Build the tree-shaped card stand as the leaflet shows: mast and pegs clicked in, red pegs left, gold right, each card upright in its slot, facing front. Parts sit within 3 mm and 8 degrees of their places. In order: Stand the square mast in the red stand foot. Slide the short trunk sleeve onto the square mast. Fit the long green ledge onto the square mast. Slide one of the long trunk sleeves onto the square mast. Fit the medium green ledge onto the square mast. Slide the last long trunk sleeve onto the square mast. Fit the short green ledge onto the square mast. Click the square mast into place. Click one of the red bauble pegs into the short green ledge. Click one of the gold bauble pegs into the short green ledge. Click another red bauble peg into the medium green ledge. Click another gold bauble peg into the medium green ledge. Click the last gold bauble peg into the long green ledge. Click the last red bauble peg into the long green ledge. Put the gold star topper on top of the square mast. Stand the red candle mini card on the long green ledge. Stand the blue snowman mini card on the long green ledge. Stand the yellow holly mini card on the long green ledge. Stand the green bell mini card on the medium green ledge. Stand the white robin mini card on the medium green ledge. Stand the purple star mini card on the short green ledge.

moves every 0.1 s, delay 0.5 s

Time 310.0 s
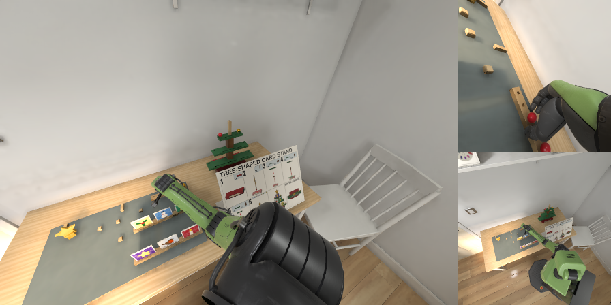C539 R415665372508595531416489553034t515522624i524571625m507571626r490540566e494627306 E440539

hold
hold
hold
R499500499
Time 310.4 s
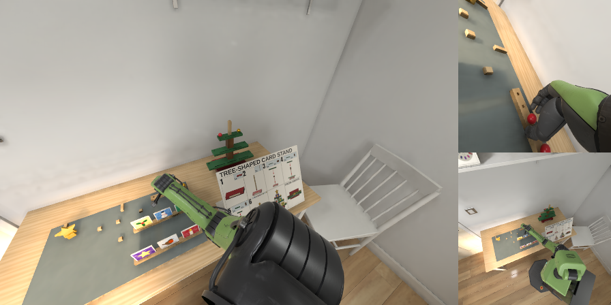C539 R415665372507595530416490553034t515522624i524571625m507571626r490540566e493627306 E440539

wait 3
Rt500505500i500495500m500494500
hold
Rt500505500i500495500m500494500
Rt500504500i500494500m500494499
Rt500504500i500495500m500494500
Rt500504500i500494500m500494500
Rt500499500i500499500m500495500
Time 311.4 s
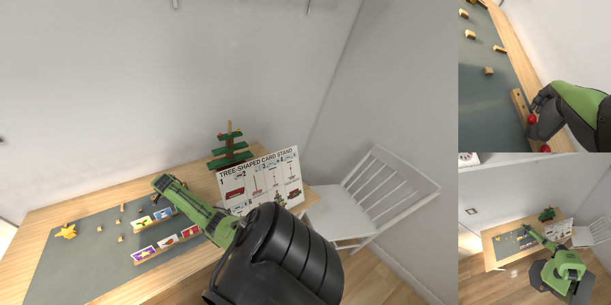C539 R415665372507595530416490553029t515525624i524569626m507569626r490540566e493627305 E440539

Rt500503499i500498499m500498499
Rt501508498i499497499m499497498r500500499
Rt501514496i499494498m499496497r500500497
Rm499494497
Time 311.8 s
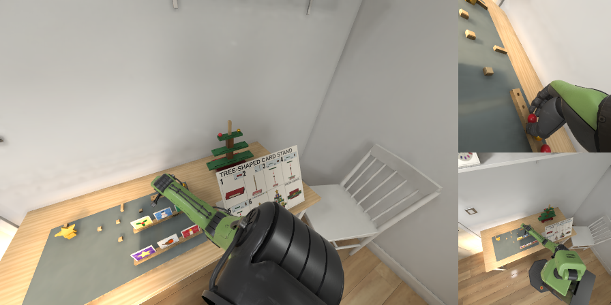C539 R414664372507595530416489553018t515529625i524563626m507561626r490540566e493627306 E440539

Rt500511498r500500497
Rt500508498i500496499m500495498r500500497
hold
Rr500500497
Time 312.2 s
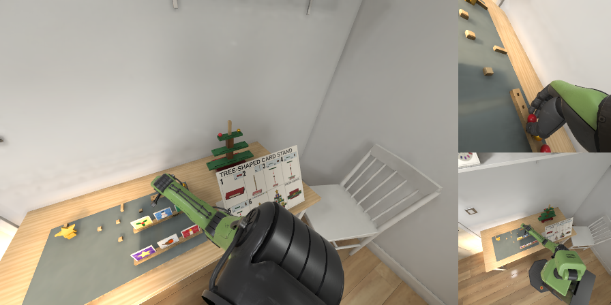C539 R415665372507595530416490553015t515530624i523560625m506560625r490541565e493627305 E440539

R500498500r500501497
R500493500e499492500
R500488500e499486500
R500488500500500500500r500501498e499487500
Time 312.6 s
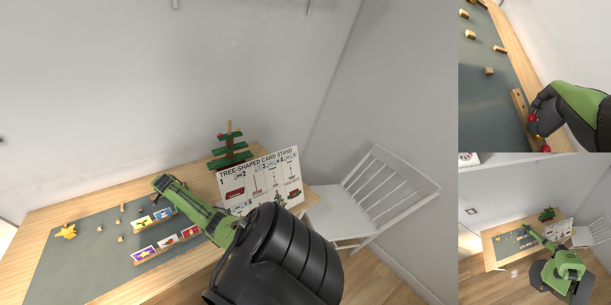C539 R415665372507595530416490553014t515531624i524560625m506560625r490541561e493627306 E440539

hold
hold
hold
R499497500
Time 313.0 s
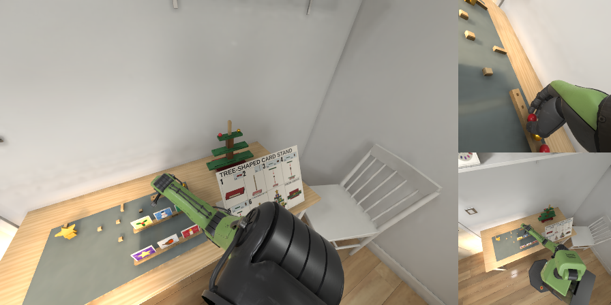C539 R415664372507595530416490553014t515531624i524560625m506560625r490541558e493626305 E440539

R499494499
R500492499
R500490500
R500486500
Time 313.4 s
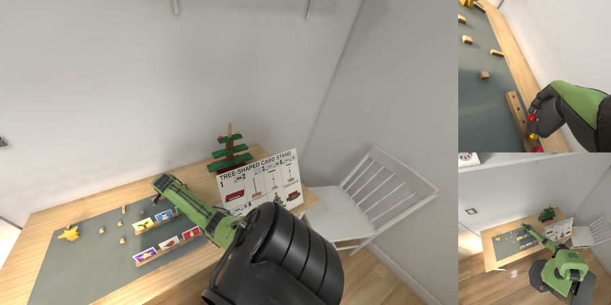C539 R415665372508595530416490553014t515531624i524560625m506560625r490542556e493627305 E440539

R500481500500501500500
R500474500501501500500
R497467499501500499500
R490462496499500498500
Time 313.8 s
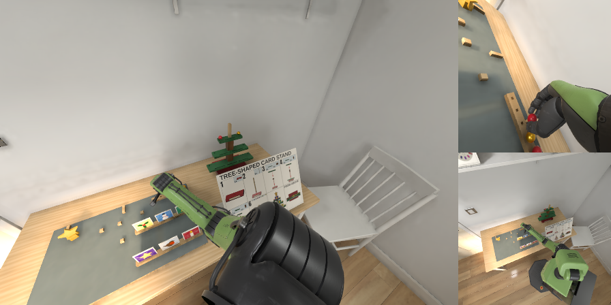C539 R414662372508595530416490553014t515531624i524560625m506560625r490542556e493627306 E440539

R482461492496499498500
R472464488494498497500t499508498i499496499m500496499r500501500
R466469484492496496500
R465470482492495496500
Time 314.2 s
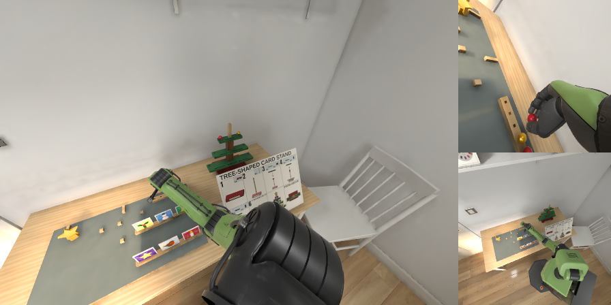C539 R414653372508595531417489554014t515531624i524560625m506560625r490542556e491625308 E440539

R468469481493494497500
R473469481494494497500
R478471483496495498500
R487482489498497499500
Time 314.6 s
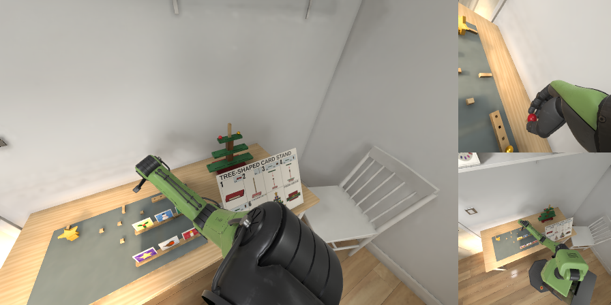C539 R405637367511596525415496553014t515531624i524560625m506560625r490543556e476617309 E440539

R496494496499499500500
Rt502508498
hold
R499500499
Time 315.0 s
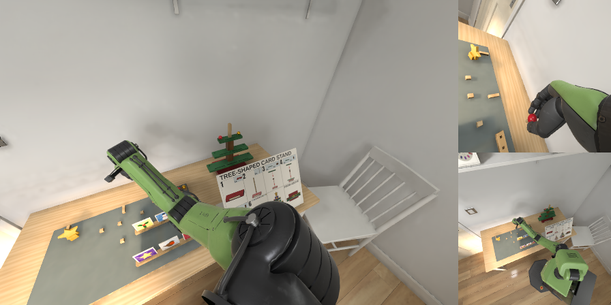C539 R393624359514598517411505545014t514531624i524559625m506560626r490543556e463606308 E440539

R499500499
R500498499
R500492500e500491500
R500485501e500484500
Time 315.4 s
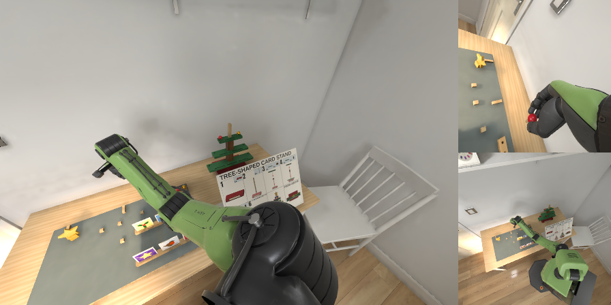C539 R391621357514598516410506543014t514531624i524559625m506560626r490543556e461605308 E440539

R500484500e501484500
R501491500e501491500
hold
hold
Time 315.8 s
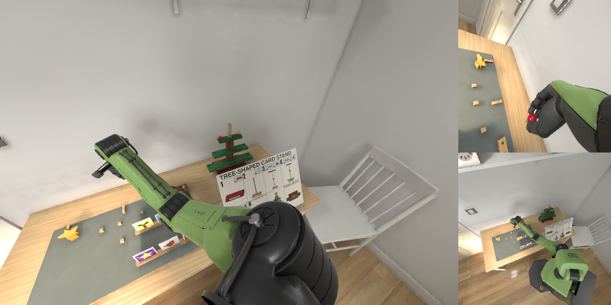C539 R390621357514598515410506543014t515531624i524559625m506560626r490543556e461604308 E440539

R500500500
hold
hold
B500500497
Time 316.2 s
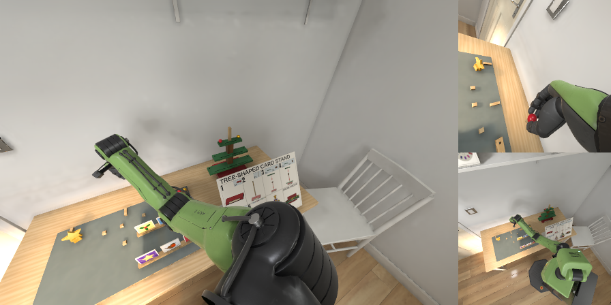C539 R390621358514598516410506543014t515531624i524559625m506560626r490543556e461605308 E440539

B500500488
B500500474
R501500501i499495498 B500500460
R502500501 B500500449
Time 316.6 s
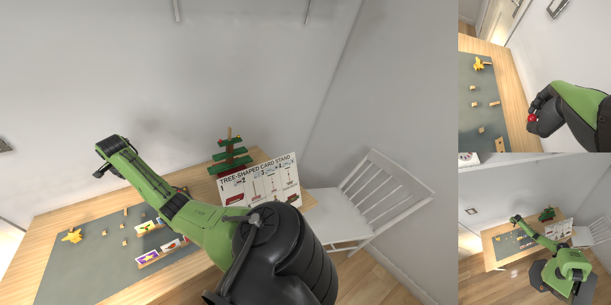C539 R391621357514598516410506543014t515531624i524559625m506560626r490543556e461605308 E440539

R502500501500500500500 B500500440
B500500432
B500500427
B500500425
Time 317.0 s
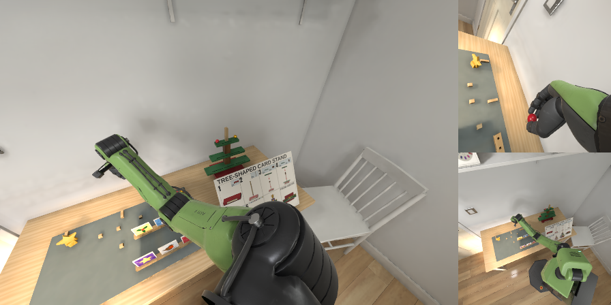C539 R391621358514598516410506543014t515531624i524559625m506560626r490543556e463605309 E440539

B500500424
B500500425
B500500429
B500500437
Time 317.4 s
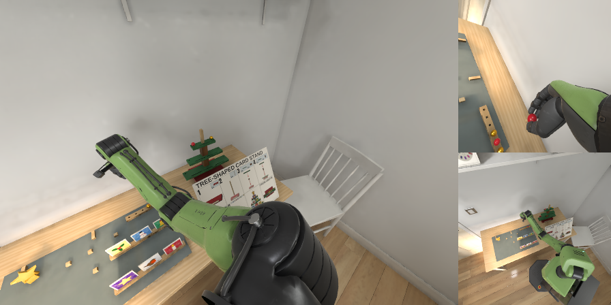C539 R391621358514598516410506544014t515531624i524559625m506560626r490543556e464605310 E440539

B500500445
B500500455
B500500467
R499500499 B500500480
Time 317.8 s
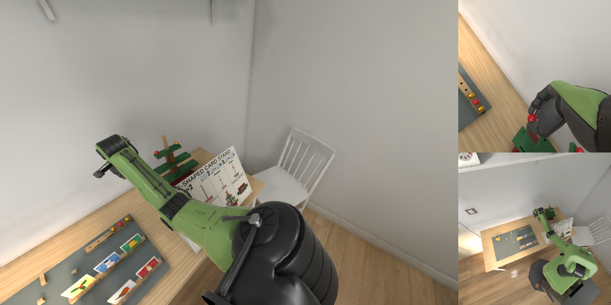C539 R391621358514598516410506544014t515531624i524559625m506560626r490543556e464605309 E440539

hold
R499500499
hold
hold
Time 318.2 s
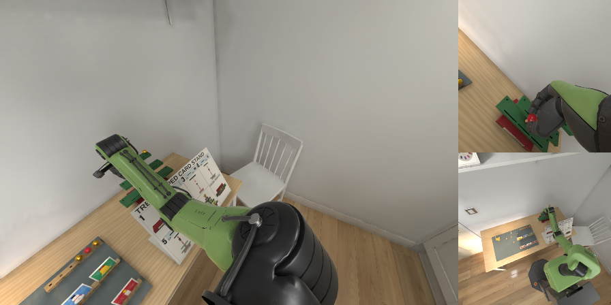C539 R391621358514598516410506544014t515531624i524559625m506560626r490543556e462605309 E440539

hold
R498500499500499501500
R486503492502496504500
R474506484504492507500
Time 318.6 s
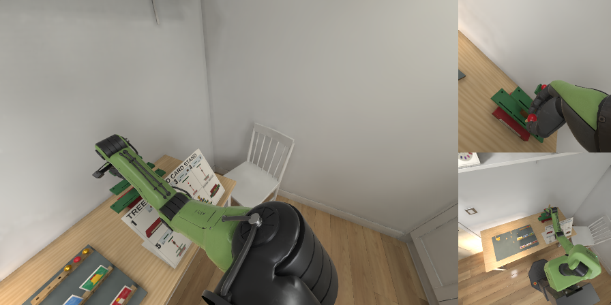C539 R391621357514598516410506543014t515531624i524559625m506560626r490543556e461605308 E440539

R467508477503491508500
R464508477502491507500
R463506490505492507500
R465504507508493507500t501509498m500495498
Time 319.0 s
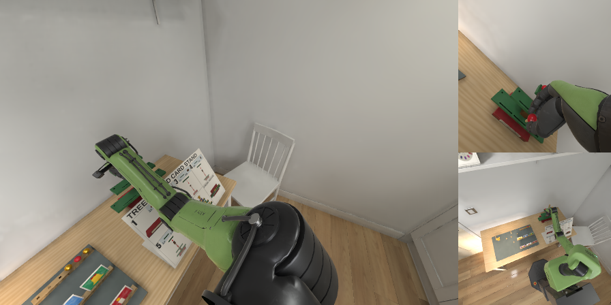C539 R389621357513598516410505543014t515531624i524559625m506560626r490543556e461606307 E440539

R474506520510495506500t501511497i498495498
R484510526510497505500t501512496i498494498m500494497
R493517521507499503500
R498520511503500502500
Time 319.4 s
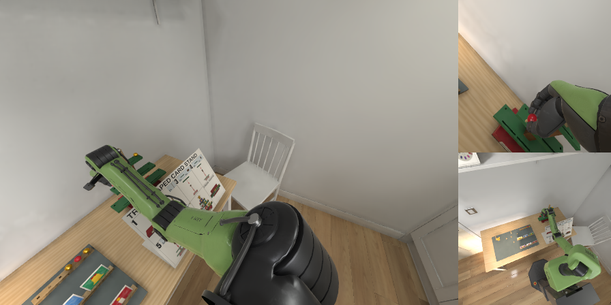C539 R375625349500598522405493530014t515531624i524559625m506560626r490543556e456606301 E440539

R500520504t500510497i499495498m500495498
R500517501501500501500t500508499i500496499m500496499
R500512501
R500509501t501508498
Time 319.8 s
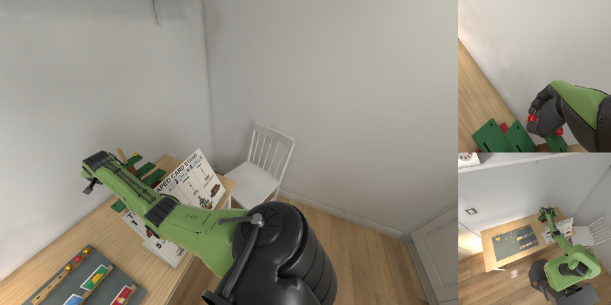C539 R364628358491594534404483522014t515531624i523559625m506559625r490543556e455601303 E440539

R500505500m500496498
hold
hold
hold
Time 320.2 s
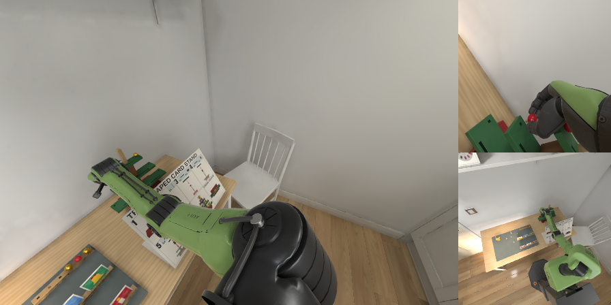C539 R364636359490593536404481522014t515530624i523559625m507560626r490543556e456603303 E440539

hold
hold
R501500501
hold
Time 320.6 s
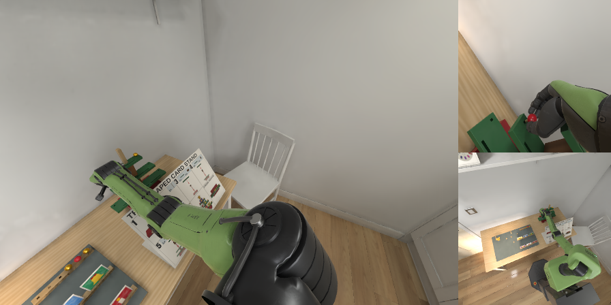C539 R364638359489593536404480522014t515530624i524559625m507560625r490543556e456603303 E440539

hold
hold
R500500500502498498500
R499500500503496496500
R499500500502497497500
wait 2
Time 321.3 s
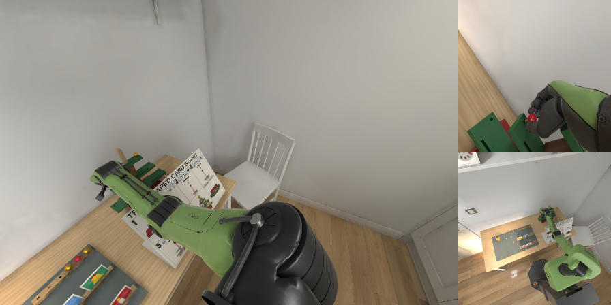C539 R364638360489593536404481522014t515530624i524559625m507560625r490543556e456603303 E440539

hold
R500501499
R500503499
R499503499
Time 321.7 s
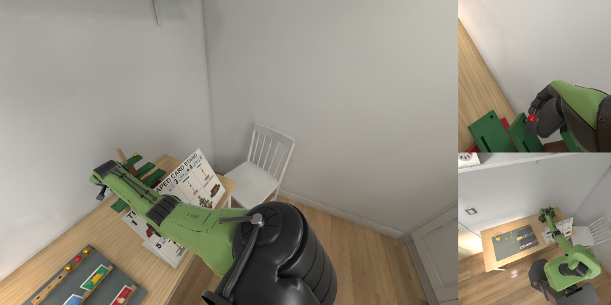C539 R364638360492592538403484518014t515530624i524559625m507560625r490543556e455602303 E440539

R500503499501499499500
R500504499501498499500
R500505499502498499500
R501505498502498499500
R502507498501498498500t501509497i499495498
